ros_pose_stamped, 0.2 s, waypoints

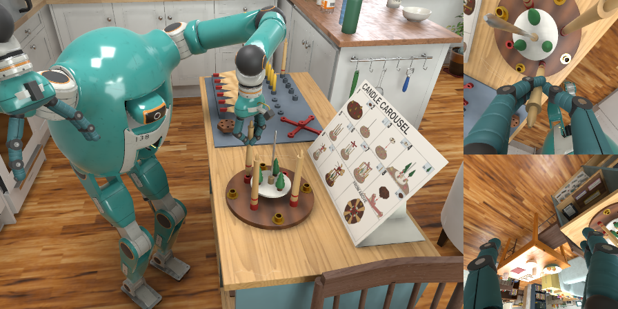R 334 -387 339, 34 0 -94, 0 100 0, 126, tips 0 -75 146, 12 74 147, -12 74 147. L 472 62 175, -1 6 -100, -31 -95 -5, 0, tips 0 9 144, 12 0 144, -12 -12 146. Base. Camera 901 -633 728, -46 66 -60, 82 58 1
right_pose: {position: {x: 0.3338, y: -0.3868, z: 0.3388}, orientation: {x: -0.002, y: 0.985, z: 0.000, w: 0.174}}
right_gripper: {position: 0.1261}
right_thumb: {thumb_x: 0.0000, thumb_y: -0.0749, thumb_z: 0.1456}
right_index: {index_x: 0.0115, index_y: 0.0737, index_z: 0.1467}
right_middle: {middle_x: -0.0115, middle_y: 0.0736, middle_z: 0.1467}
left_pose: {position: {x: 0.4720, y: 0.0624, z: 0.1748}, orientation: {x: -0.988, y: 0.154, z: 0.010, w: 0.027}}
left_gripper: {position: 0.0000}
left_thumb: {thumb_x: 0.0000, thumb_y: 0.0087, thumb_z: 0.1438}
left_index: {index_x: 0.0115, index_y: -0.0002, index_z: 0.1443}
left_middle: {middle_x: -0.0115, middle_y: -0.0117, middle_z: 0.1460}
base: {forward: 0.0000, left: 0.0000, turn_left: 0.000}

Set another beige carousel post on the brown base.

left_pose: {position: {x: 0.4714, y: 0.0628, z: 0.1698}, orientation: {x: -0.988, y: 0.154, z: 0.010, w: 0.026}}
left_thumb: {thumb_x: 0.0000, thumb_y: -0.0170, thumb_z: 0.1275}
left_index: {index_x: 0.0115, index_y: -0.0001, index_z: 0.1452}
left_middle: {middle_x: -0.0115, middle_y: 0.0203, middle_z: 0.1252}
base: {forward: -0.0001, left: 0.0000, turn_left: 0.000}
